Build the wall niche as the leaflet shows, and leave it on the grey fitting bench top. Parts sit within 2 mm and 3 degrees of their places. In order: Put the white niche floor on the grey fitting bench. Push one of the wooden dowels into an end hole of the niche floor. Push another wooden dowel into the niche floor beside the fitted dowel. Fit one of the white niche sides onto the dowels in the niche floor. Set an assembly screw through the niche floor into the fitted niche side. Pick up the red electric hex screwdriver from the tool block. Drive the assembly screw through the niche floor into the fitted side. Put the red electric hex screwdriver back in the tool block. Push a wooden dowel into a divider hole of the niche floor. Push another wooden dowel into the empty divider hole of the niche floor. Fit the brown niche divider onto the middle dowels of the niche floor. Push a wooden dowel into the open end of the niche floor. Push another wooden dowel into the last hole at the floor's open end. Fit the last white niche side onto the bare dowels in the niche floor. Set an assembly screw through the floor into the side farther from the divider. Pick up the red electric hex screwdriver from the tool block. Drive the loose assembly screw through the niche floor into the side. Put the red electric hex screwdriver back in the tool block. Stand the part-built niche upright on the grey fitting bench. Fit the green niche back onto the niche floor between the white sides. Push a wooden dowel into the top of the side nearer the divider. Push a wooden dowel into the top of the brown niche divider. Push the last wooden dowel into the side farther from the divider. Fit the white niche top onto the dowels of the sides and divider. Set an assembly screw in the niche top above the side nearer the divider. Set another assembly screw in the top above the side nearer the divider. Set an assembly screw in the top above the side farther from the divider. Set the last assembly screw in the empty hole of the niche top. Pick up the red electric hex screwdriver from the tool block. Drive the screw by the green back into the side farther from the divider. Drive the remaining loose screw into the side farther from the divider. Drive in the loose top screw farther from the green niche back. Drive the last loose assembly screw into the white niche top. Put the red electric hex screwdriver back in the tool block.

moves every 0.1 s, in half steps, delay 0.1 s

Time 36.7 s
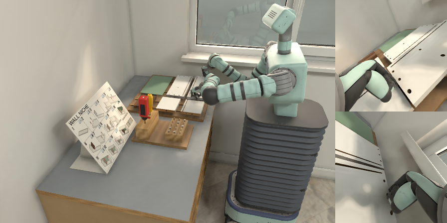C531 R559707708503599510454492588000t518537567i514545606m505537563e633703671 L537708630507596527593503463000t518463568i515461604m505464562e546653537

R470472426484484504500 L476472434497486497500
R467474421484484504500i502486495e459498467 L474472427497486497500
R466474419484484504500i502487495e464494478 L474472425495486497500
R466472419489484503500i503486495e470492490 L474472427495486497500
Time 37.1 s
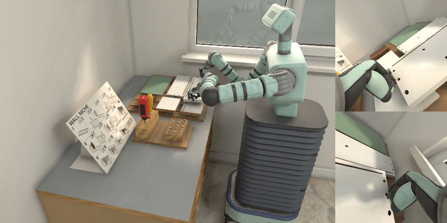C531 R553703693500600499444501583000t518537567i514543606m505537563e625704663 L531703615506597524596500473000t518463568i514458605m505464562e544648526

R466472417493484504500i503486495e470490494 L473472429496486499500
R466474417495484505500e473486501 L473474429496486499500
R467474415495484503500e469484500 L475474429497486497500
R467474415493484502500i502488495e465482499 L475472429495486497500i500501500
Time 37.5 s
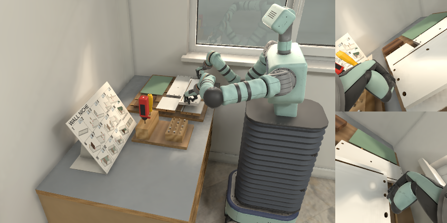C531 R546698677498600495435503576000t518537567i514540604m505537563e619702662 L524698598505598520599498484000t518463568i514456606m505464562e545642512

R467474415493482502500e462484488 L475472429494486498500i500502500
R466474417495482503500i502488495e461482490 L473472429496486499500i501503499
R468474417495484505500i501489495e463478499 L475474429497486497500i501508498
R469476422493484504500i501490495e465476501 L478474434496486499500i502510497
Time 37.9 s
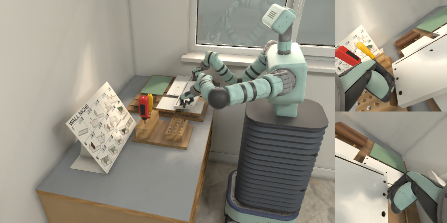C531 R538693660498600492426504567000t518537567i516538604m505537563e612698661 L517693580504598517600496496000t518463568i513451607m505464562e548635500

R473478429493484502500i501490495e467478493 L480476443496486499500i502512497
R480482443495484505500 L484480459496486499500i502512496
R488486460495486505500 L490484475496488499500i502512496
R493490478495490503500i501493497 L498488491496494499500i502513496
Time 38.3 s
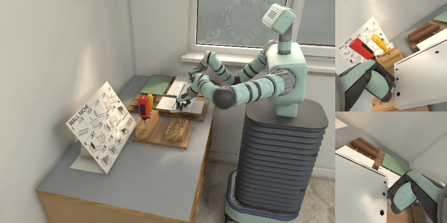C531 R533690647497599489419504559000t518537567i515536603m505537563e606694660 L512690568503599514600495507000t518463568i513453606m505464562e552631492

R499494489i501494497 Li503514495
Ri500495497
Ri500493497 L506494508502500501500i502514495
Ri500494497 L508494508
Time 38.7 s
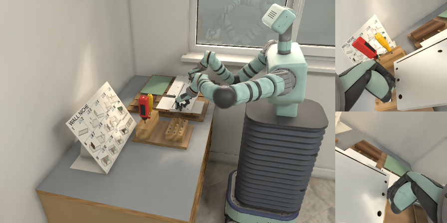C531 R532689646497599487417504556000t518537567i515538604m505537563e605693661 L512689566503599513599495510000t518463568i515457606m505464562e552630491

Ri501493497
Ri501493497 Li502511496
Li502512495
hold
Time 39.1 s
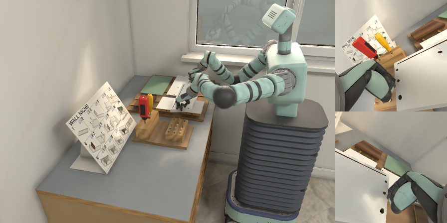C531 R532689646497599487417504556000t518537567i514541605m505537563e605693660 L512689567503599513599496510000t518463568i514459605m505464562e552630491

B500501500
Li502510496 B500503500
Li502510496 B499503500
B499503500
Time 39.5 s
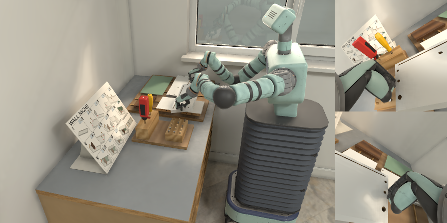C531 R532689645497599487417505556000t518537567i514542605m505537563e605693660 L512689566503599513599496510000t518463568i515460605m505464562e552630491

B500504500
B500505500
Ri502487495 B499506500
Li500508496 B499506500
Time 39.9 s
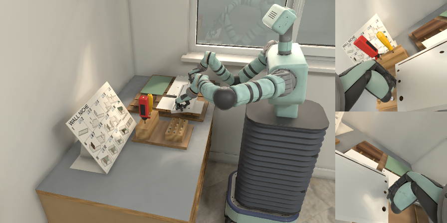C531 R532689644497599487418504556000t518537567i514543606m505537563e605693658 L511689564503599513599496510000t518463568i516462604m505464562e551630489

Ri502488496 B499506500
Ri503486495 B499507500
Li499506497 B499508500
Li498503498 B499508500
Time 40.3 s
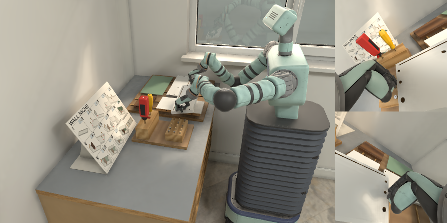C531 R532689641497599487418504557000t518537567i514543605m505537563e605694655 L511689560503599513599496510000t518463568i517465603m505464562e551630486

Ri503486494 Li499504498 B499508500
Ri503487494 Li500504498 B499509500
Li500506498 B499509500
Ri503489495 B499510500
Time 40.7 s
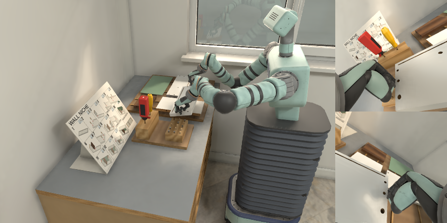C531 R531689637497599487417504556000t518537567i515538604m505537563e604693651 L511690557503599513599496510000t518463568i514458605m505464562e551630482

Ri502491496 B499510500
Li501511496 B498510500
Li502512496 B498510500
Ri502491496 Li502512495 B499511500
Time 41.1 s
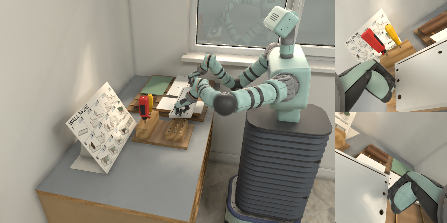C531 R531689632497599487417504556000t518537567i515538604m505537563e604693647 L510690553503599513599495510000t518463568i514457606m505464562e550630478

Li502512495 B499511500
Ri502491496 Li502511495 B499510500
Li502511495 B499510500
Ri502492496 Li502511495 B498511500
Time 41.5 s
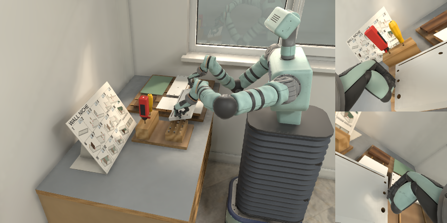C531 R530689627497599487417504556000t518537567i515539604m505537563e603693642 L509690548503599513599496510000t518463568i514459605m505464562e550630473

Li503512495 B498511500
Ri501491496 B499510500
Li503514494 B499510500
Li503514494 B499510500
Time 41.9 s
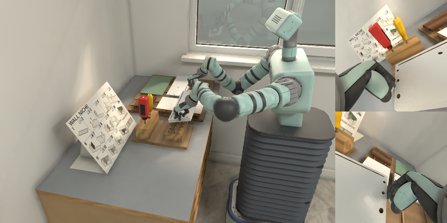C531 R530689623497599487417504556000t518537567i516538604m505537563e603694638 L509689543503599513599496510000t518463568i514459605m505464562e549630468

Ri502491496 B499509500
Li503512495 B499509500
B499509500
Li502512495 B499509500
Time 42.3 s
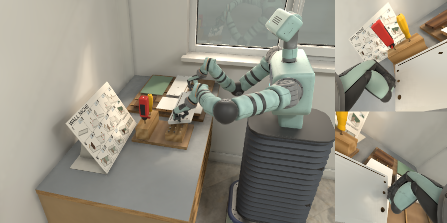C531 R529689619497599487418504556000t518537567i516540605m505537563e602693633 L508690539503599513599496510000t518463568i514459605m505464562e548630464

B498508500
Li502510496 B499507500
B499507500
B499507500
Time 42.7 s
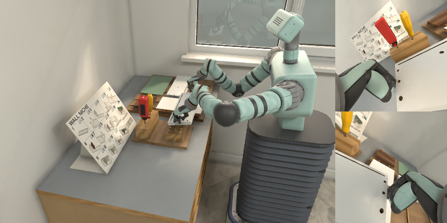C531 R529689615497599488418504556000t518537567i516540605m505537563e602694630 L508689535503599513599496510000t518463568i515461604m505464562e548630460

B499506500
B500505500
Li502509496 B500505500
B499504500
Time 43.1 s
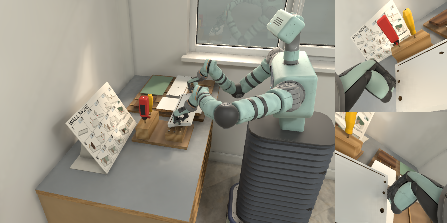C531 R528689612497599488418504557000t518537567i516540605m505537563e601693627 L507689532503599513599496510000t518463568i515461604m505464562e548630458

Li501508497 B499503500
Li502510496 B500503500
hold
Li501508497
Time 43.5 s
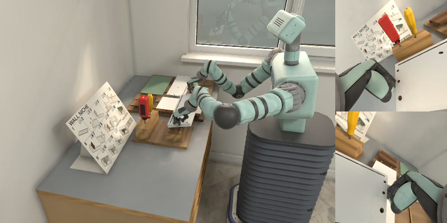C531 R528689611497599487418504557000t518537567i516540605m505537563e601693626 L507689531503599513599496510000t518463568i515461604m505464562e548630456

hold
Ri500490496 B500501500
hold
B499502500
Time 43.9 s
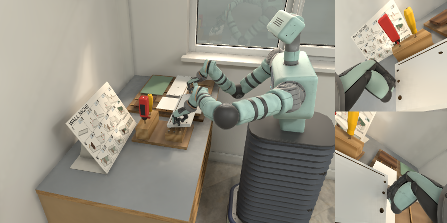C531 R528689611497599487418504556000t518537567i516540605m505537563e601693625 L507689531503599513599496510000t518463568i514459605m505464562e547630456

Ri500491496 B499502500
B500503500
B500504500
Ri499493497 B499504500
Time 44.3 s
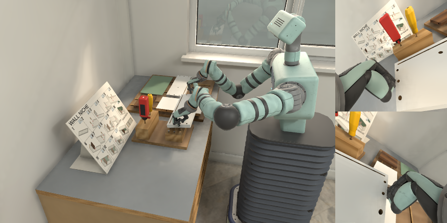C531 R528689610497599487418504556000t518537567i516538604m505537563e601694624 L507689530503599513599496510000t518463568i514459605m505464562e547630455

B499505500
B499506500
Ri500493497 B499506500
B499506500
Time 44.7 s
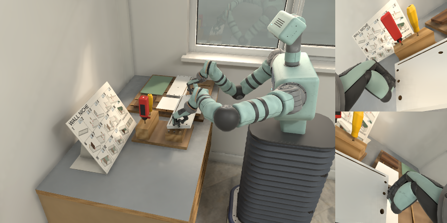C531 R528689607497599487417504556000t518537567i514539604m505537563e601693622 L507689528503599513599496510000t518463568i514459605m505464562e547630453

Ri500493497 B500507500
Ri500494497 B499508500
Ri500493497 B499508500
Li502510496 B499508500
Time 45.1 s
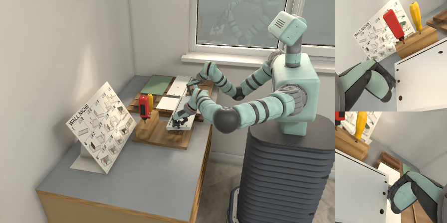C531 R527690604497599487417505556000t518537567i514540604m505537563e600693619 L506690525503599513599495510000t518463568i514459605m505464562e547630450

B499509500
B499510500
B499510500
B499510500
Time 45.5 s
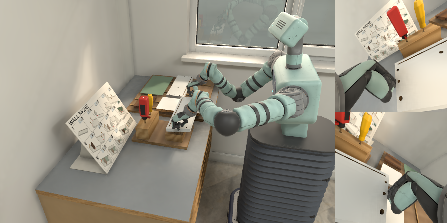C531 R527689600497599487417504556000t518537567i514540604m505537563e600693615 L506689520503599513599496510000t518463568i515459605m505464562e546630446

B498510500
B498510500
B499510500
B499511500
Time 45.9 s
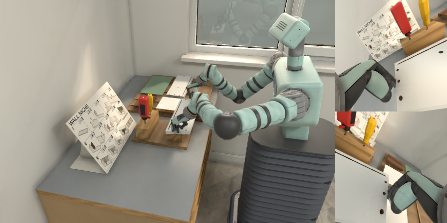C531 R526689595497599487417504556000t518537567i514540604m505537563e599694610 L506689516503599513599496510000t518463568i515460605m505464562e546630441

Li501510495 B499511500
B499510500
B498510500
Li502511495 B498511500
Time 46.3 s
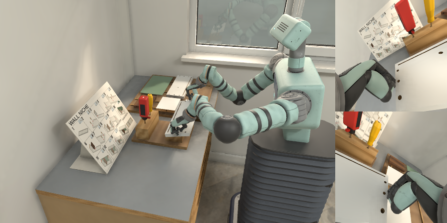C531 R525689590497599487417504556000t518537567i514540604m505537563e598693606 L505690511503599513599495510000t518463568i514460604m505464562e545630437

B499511500
B499510500
Ri500494498 Li501511495 B499510500
Li500509496 B499510500
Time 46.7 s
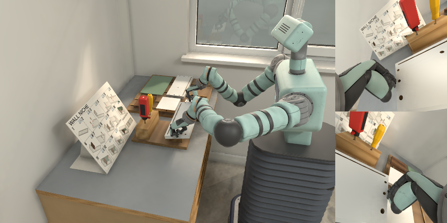C531 R525689586497599487418504556000t518537567i514540604m505537563e598693601 L504690506503599513599496510000t518463568i516461604m505464562e544630432

Li500509496 B499509500
Ri500494497 B499508500
B499508500
B498508500
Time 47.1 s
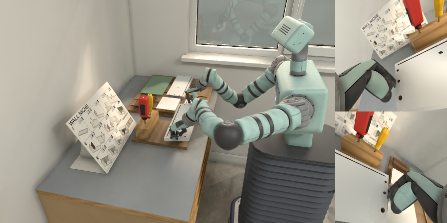C531 R524689582497599487417504556000t518537567i514541605m505537563e597694597 L504690502503599513599496510000t518463568i514460605m505464562e544630428

Ri499494498 Li502511495 B499508500
Ri499495498 B499508500
B499507500
Ri500491496 Li501510496 B499506500
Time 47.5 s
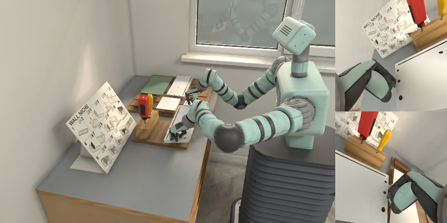C531 R524689578497599487417504556000t518537567i514544606m505537563e597693593 L503690499503599513599496510000t518463568i515461604m505464562e543630424

Ri500490496 Li501509496 B499505500
Ri500490496 B499505500
Ri501489496 B500505500
Ri501488496 Li501506497 B500504500
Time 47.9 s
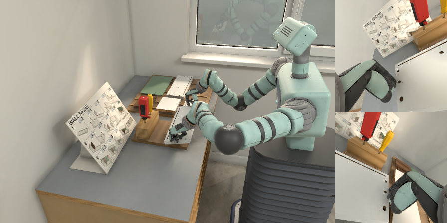C531 R524689576497599487418504556000t518537567i513545606m505537563e597694591 L503689497503599513599496510000t518463568i515463604m505464562e543630422

B500503500
Li501507497
Ri502486495 B500501500
Ri503487495
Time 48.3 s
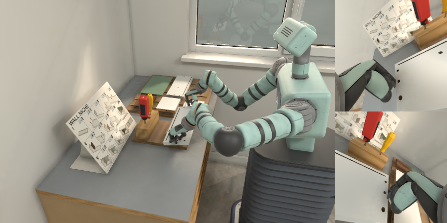C531 R523689575497599487418504556000t518537567i514542605m505537563e596693589 L503690495503599513599495510000t518463568i514460605m505464562e543630420

Li501509496
B499501500
B499502500
B500502500
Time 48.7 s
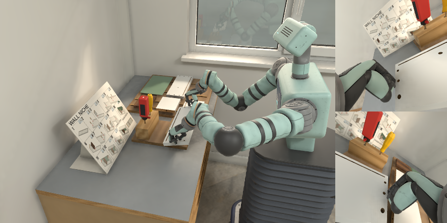C531 R523689575497599487417505556000t518537567i515539604m505537563e596693589 L503690495503599513599496510000t518463568i514458605m505464562e543630420

Li502511496 B500503500
B500504500
Li501511496 B500504500
Ri502492496 Li502511495 B499505500
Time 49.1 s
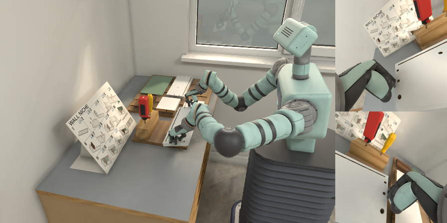C531 R523689573497599487417504556000t518537567i515539604m505537563e596693588 L503690494503599513599496510000t518463568i514459605m505464562e543630419

B499506500
Ri501492496 Li502511496 B499506500
Ri500492496 Li502512496 B499506500
Ri499494497 B499507500
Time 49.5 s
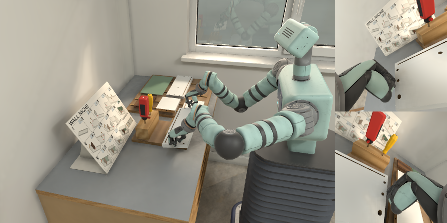C531 R523689571497599487417504556000t518537567i515537604m505537563e596694585 L502689491503599513599496510000t518463568i514457605m505464562e543630416

Ri501494497 Li503513495 B499508500
Li502510496 B499509500
Ri502491496 B499509500
Ri502489495 Li502509496 B499509500
